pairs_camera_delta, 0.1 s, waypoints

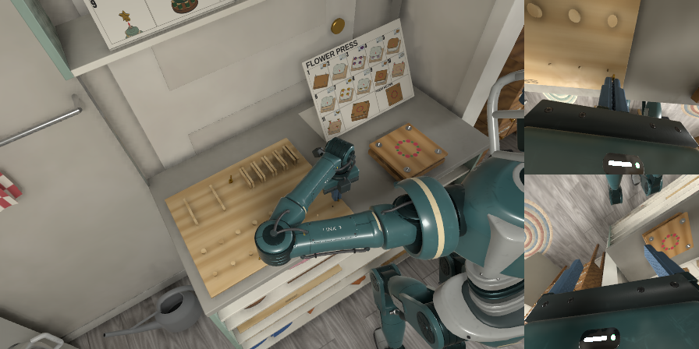R 718 -202 880, 12 60 79, -98 20 0, 110. L 227 65 1072, 13 60 79, 92 -38 14, 2. Base. Camera 980, -12 -60 -79

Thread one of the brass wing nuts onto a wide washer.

R: position x=+0 y=+0 z=+0 | L: position x=+98 y=-45 z=+7 rotation rx=-2.0 ry=-9.9 rz=-12.6 grip=-2 | base forward=+0 left=+0 turn_left=+0.0
